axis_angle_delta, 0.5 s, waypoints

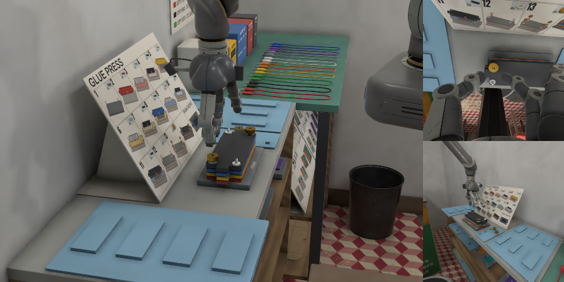R 467 207 127, 1 0 -100, 32 -95 0, 29, tips 0 -27 175, 30 116 165, 0 25 178, -30 124 158. Base. Camera -162 1225 616, 49 -78 -39, -85 -52 -1

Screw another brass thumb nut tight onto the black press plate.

position: 0.1 0.0 -3.0; rotation: -0.01 0.00 1.00 62.8; thumb: 0.0 0.0 0.0; index: 0.0 0.4 -0.4; middle: 0.0 0.0 0.0; ring: 0.0 0.0 0.0
base: 0.0 0.0 0.0
